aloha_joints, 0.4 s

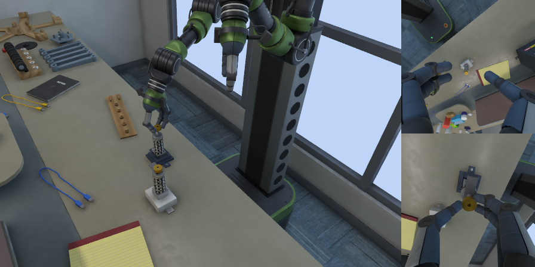R joints -30 5 79 -12 -46 -163, 500 4 158, -1 -2 -100, -95 -31 1, 19, tips 0 -18 145, 12 18 146, -12 18 147. L joints 5 3 135 -28 -106 -150, 443 302 458, 0 0 -100, 64 77 0, 55, tips 0 37 134, 12 -35 135, -12 -36 135. Torso joints 833. Base. Camera 904 810 848, -46 -62 -63, -81 59 1
[0.083, 0.059, 2.352, -0.496, -1.845, -2.620, 0.43, 0.000, 0.037, 0.134, 0.012, -0.035, 0.135, -0.012, -0.036, 0.135, -0.529, 0.089, 1.381, -0.201, -0.806, -2.845, 0.15, 0.000, -0.018, 0.145, 0.012, 0.018, 0.146, -0.012, 0.018, 0.147, 0.833, 0.000, 0.000, 0.000]

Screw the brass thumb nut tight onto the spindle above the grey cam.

[0.083, 0.059, 2.352, -0.496, -1.845, -2.620, 0.44, 0.000, 0.037, 0.134, 0.012, -0.035, 0.135, -0.012, -0.036, 0.135, -0.518, 0.099, 1.341, -0.200, -0.786, -2.855, 0.03, 0.000, -0.011, 0.143, 0.012, 0.011, 0.144, -0.012, 0.010, 0.144, 0.833, 0.000, 0.000, 0.000]
